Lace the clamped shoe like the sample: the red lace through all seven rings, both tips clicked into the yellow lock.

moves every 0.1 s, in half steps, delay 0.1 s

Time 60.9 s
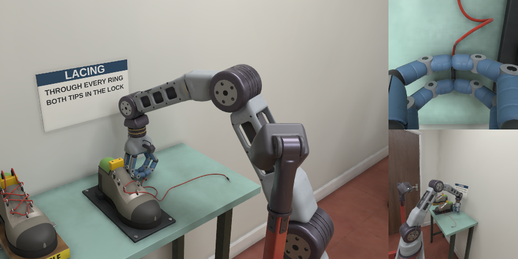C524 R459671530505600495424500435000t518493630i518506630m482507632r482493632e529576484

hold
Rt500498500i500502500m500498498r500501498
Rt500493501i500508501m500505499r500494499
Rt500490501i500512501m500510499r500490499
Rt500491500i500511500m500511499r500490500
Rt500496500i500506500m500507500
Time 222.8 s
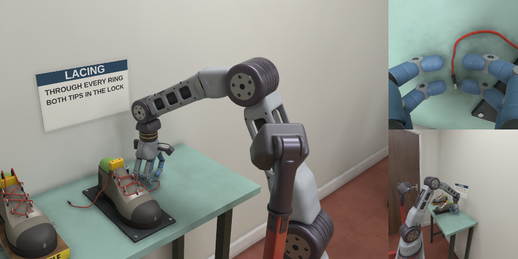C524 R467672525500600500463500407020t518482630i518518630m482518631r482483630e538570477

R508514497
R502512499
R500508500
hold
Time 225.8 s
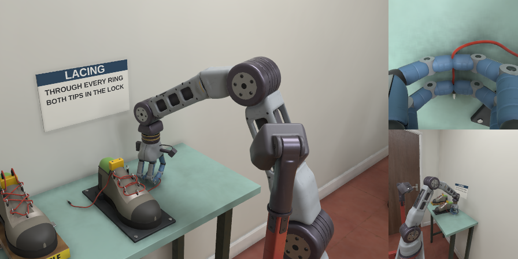C524 R468671525500600500463500407000t518494630i518505630m482507629r482493629e539569476

R500480500
R500488500
hold
hold
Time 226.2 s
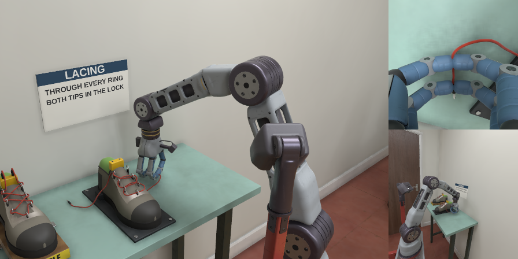C524 R468669525500600500463500407000t518494630i518505630m482507629r482493629e540569476

hold
R501476496504496499500
R501450491508488497500
R505434479518472496500
R510436469527456493500
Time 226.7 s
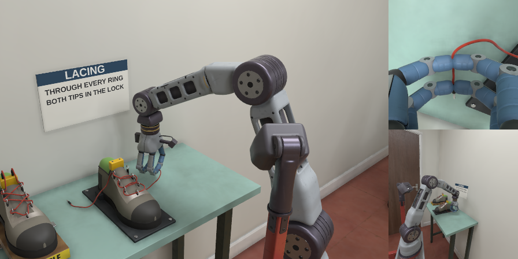C524 R469661523501600506472506404000t518494630i518505630m482507629r482493629e543567472

R515434459535444490500
R516436456538440489500
R516438456539438490500
R516438456539438490500
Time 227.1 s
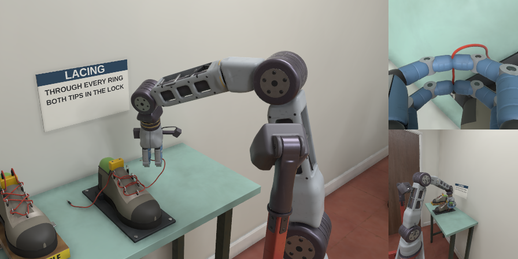C524 R472647515500595532513531406000t518494630i518505630m482507629r482493629e555562460

R511444454537440491500
R502454453535444490500
R485476452527456493500
R469496456520470495500
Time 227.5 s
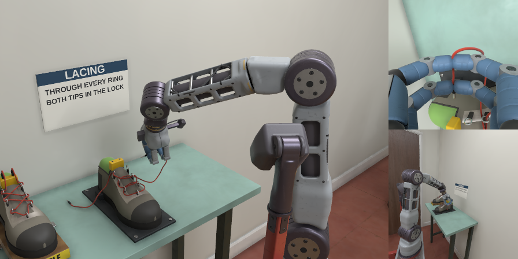C524 R472638506489585552548550428000t518494630i518505630m482507629r482493629e567559453

R465512466509484497500
R469516477
R481512490
hold
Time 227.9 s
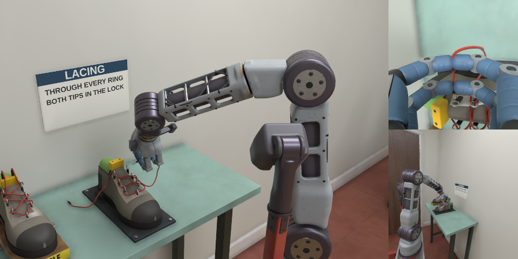C524 R466640501487583555554552434000t518494630i518505630m482507629r482493629e563560453

hold
hold
R494502496502502499500
R488504491505502496500
R483506489503502497500
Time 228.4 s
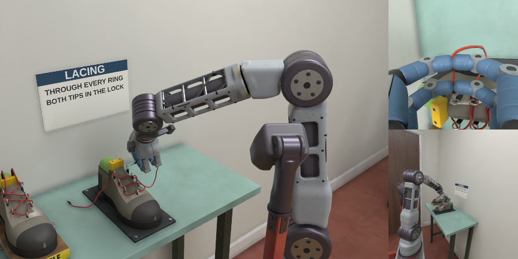C524 R465641500488582556554552434000t518494630i518505630m482507629r482493629e561560453

R484506491
R485506493
R487506494
R490504497
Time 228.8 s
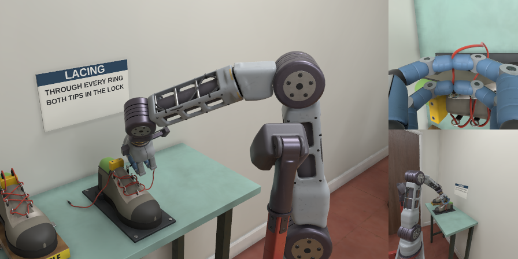C524 R462642499489582556554552434000t518494630i518505630m482507629r482493629e558561453

R495502498
R497500497
R499496498499498503500
R501496497495496504500
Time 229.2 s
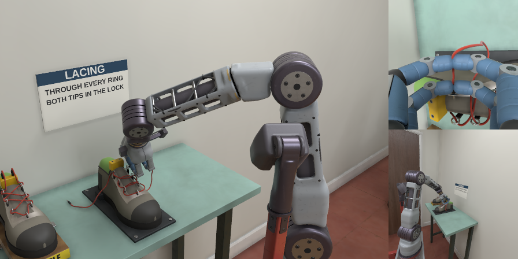C524 R461642498488582556554552434000t518494630i518505630m482507629r482493629e557561453

R501496497494494506500
R500500500489490512500
R498504501483484519500i500479485
R496508501476478528500
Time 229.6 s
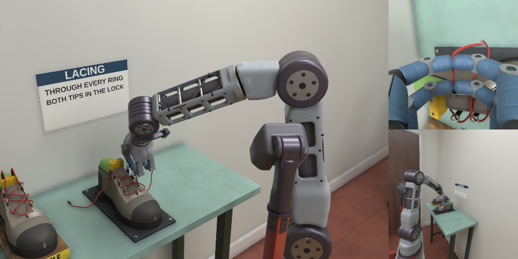C524 R461643499479585549554552434000t518494630i518505630m482507630r482492630e562560453

R494510502473476531500
R496510499473476531500
R496508499476478528500t501514490
R496506501481482524500
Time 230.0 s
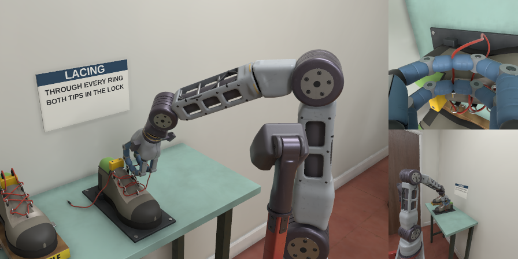C524 R459645498455585528554551433000t518494630i518505630m482507630r482492630e571559452

R499506503483486519500
R498504501488488515500m500480485
R498504501491490512500r500521485
R500502500
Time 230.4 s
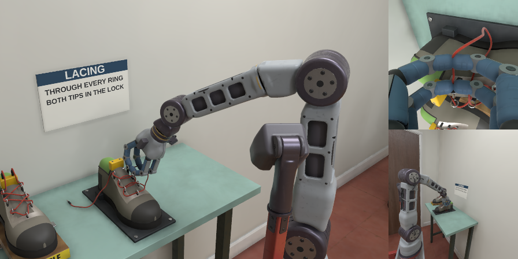C524 R458646498444581517555551434000t519495630i518505630m482507630r482492630e573559452

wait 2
Rr500520485
Rt500508494i500486490m500486490r500515490
Rt500499498i500498497m500497497r500503497
Rt500492500i500508500m500506500r500495500
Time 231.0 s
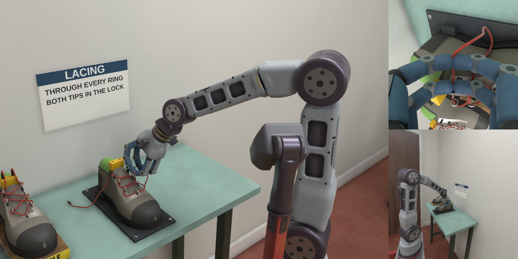C524 R458646498443581516555551434000t519494630i518505630m482507630r482492630e573559452

Rt500491501i500510501m500508500r500494500
Rt499492502i500510502m500508502r500493501
Rt500497501i500505501m500504501r500496501
Rt499500500i500501500r500499500
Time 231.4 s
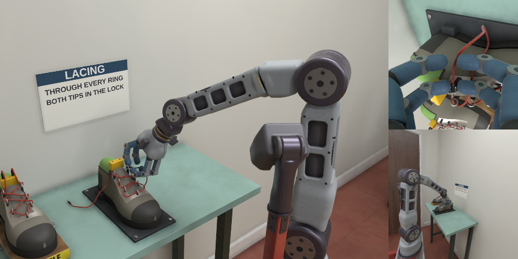C524 R458646498443581516555551434014t518485631i518515631m482514630r482486630e573559452

Rt500501500i500499500
Rt500501500r500501500
R500498500
R503492497
R504486494500502500500
R503486490507506495500
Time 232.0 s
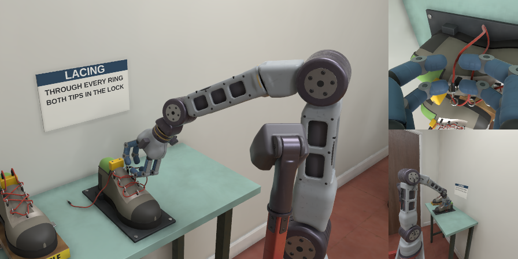C524 R458645498443581516555551434013t518486631i518514631m482515631r482486630e574559452

R500488487514510491500
R497490484521516488500
R493490486525520487500
R491492486527522486500
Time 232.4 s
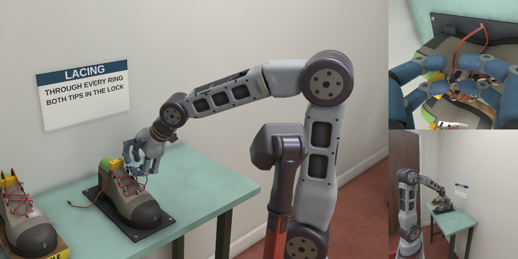C524 R458642496450582529552555435013t518486631i518514631m482514630r482486630e574559451

R490492489525520487500
R493494492520516491500
R496496495514510493500
R499498498508506497500
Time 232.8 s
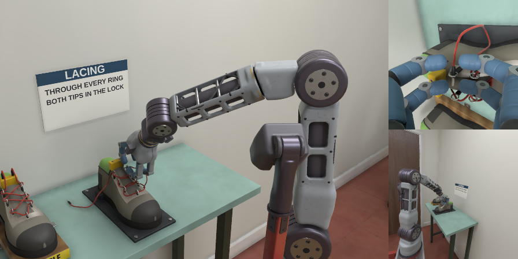C524 R457641494462579547549561438013t518486631i518514631m482514630r482486630e569559452

hold
R500500500
hold
hold
R500502500502500506500
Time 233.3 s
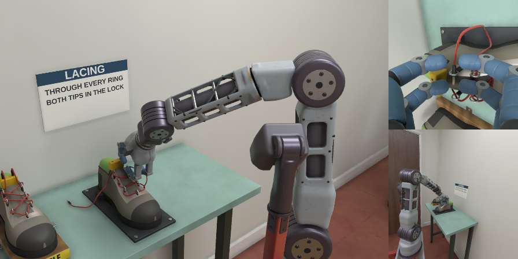C524 R457641494463579549549562438013t518486631i518514631m482514630r482486630e568559452

R498506501503502516500
R497508499502504525500
R497510499504504528500
R496508501504502522500
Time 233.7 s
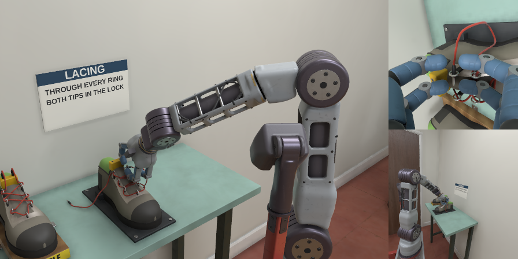C524 R456642494453571552537569439013t518486631i518514631m482514630r482486630e571559451

R494510502502500512500
R495508504
hold
hold
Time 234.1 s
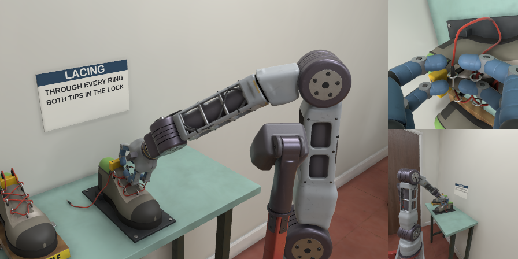C524 R455643494450568553534572439013t518486631i518514631m482514630r482486630e571559451

Ri500499500m500500501
Rt500504500i500496500m500497501r500504500
Rt500505500i500495500m500496501r500505500
R498500501t500505500i500495500m500495500r500505500
Rt500504500i500495500m500495500r500505500
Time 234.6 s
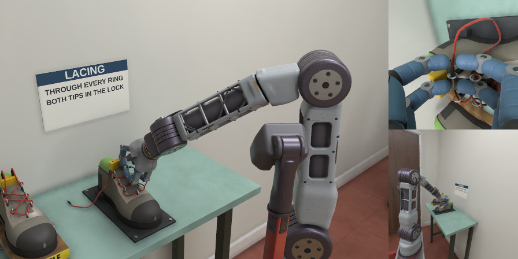C524 R455643495450568553534572439004t518490631i518510631m482510631r482490631e571559451

Rt500504500i500495500m500495500r500505500
Rt500504500i500495500m500495500r500505500
Rt500504500i500495500m500495500r500505500
Rt500505499i500494499m500500499r500500499
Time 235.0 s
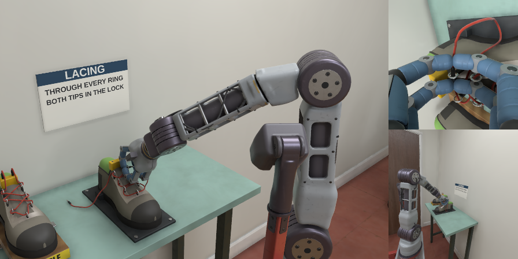C524 R455643495450568553534572439000t518494632i518506632m482507632r482493632e571559451

Rt500506499i500494499
Rt500502498i500496497m500496498r500504498
R499502503495484504500t500506494i500489492m500489494r500511494
R499506503490464508500t500512490i500480485m500481488r500519488
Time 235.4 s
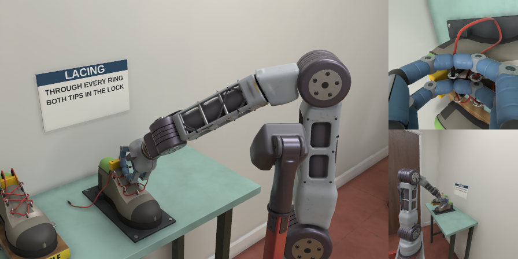C524 R455643494447569550535571440000t518494632i518506632m482507631r482493632e572559451

R496502501494464506500t500517486i500474478m500475480r500527479
R492500496500476500500
R491498493507494489500m500474479
R490498491510508481500i500475480
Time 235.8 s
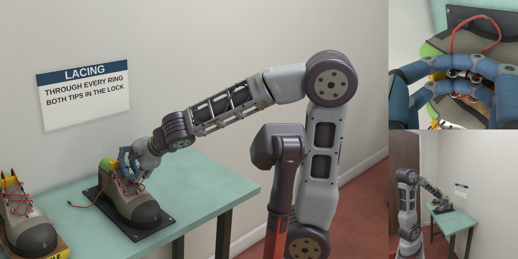C524 R454643494440569540545571446000t518495630i518505631m482507631r482493631e575559451

R490496489512522473500
R491492486509532465500
R492488484503528467500
R494486483499516479500
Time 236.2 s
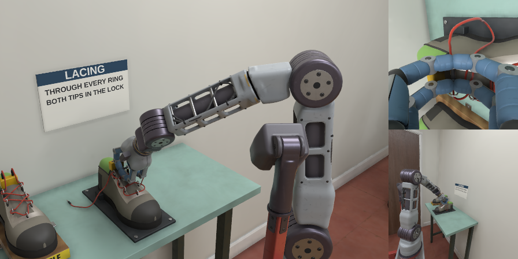C524 R453643492464577552551563441000t518496630i518505631m482507632r482493632e563560452

R494482483494502494500
R491480480490494501500r500526478
R492484488491492505500
hold
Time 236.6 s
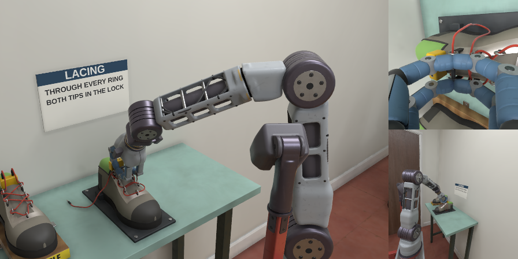C524 R451639488464581547552559439000t518496630i518505631m482507632r482494632e563560451

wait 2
Rt500515488i500476480
Rt500513489i500479482m500476481r500524481
Rt500508493i500484488m500481487r500519487
R497488499495502504500t500504496i500491493m500487492r500513492
R491468499487506511500t500500499i500498498m500493496r500507496
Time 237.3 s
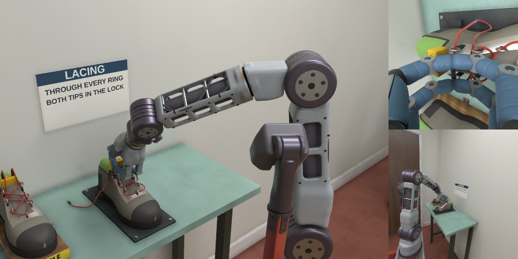C524 R451639488463581546552559438000t518494630i518505631m482507632r482494632e564560452

R482440502477510519500t500499499i500499498m500494496r500506496
R474416505467516527500i500499498
R468398505459518534500m500494496
R465386504455520539500i500499499
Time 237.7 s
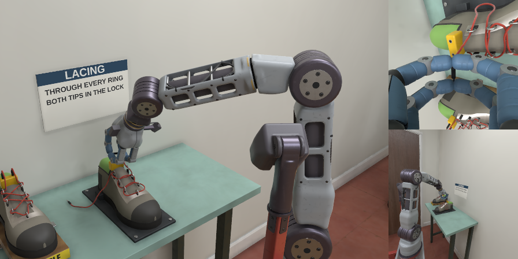C524 R446623488453582533535552422000t518493629i518506630m482507632r482493632e568559452

R463380503451522543500
R463380503451522541500
R465390504454520538500i500498499
R469404502461518535500
